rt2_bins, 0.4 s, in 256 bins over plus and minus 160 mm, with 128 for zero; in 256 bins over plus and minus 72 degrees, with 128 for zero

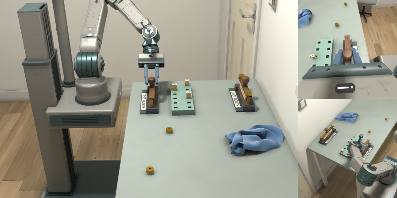R 337 -105 881, 1 -76 -65, -100 -2 1, 30. Camera 405 -1619 1594, -5 88 -47, 100 3 -4

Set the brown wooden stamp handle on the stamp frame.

0 128 128 122 128 128 128 209
